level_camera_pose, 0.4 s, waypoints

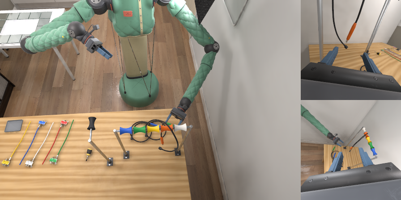R -224 780 705, 77 46 -44, -3 -66 -75, 50. L 156 1264 499, -55 0 -83, -83 0 55, 75. Camera 1463, 0 88 48, 100 0 0
R444695426577546456497434425050 L539816375445500417417500555075

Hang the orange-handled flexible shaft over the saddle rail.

done
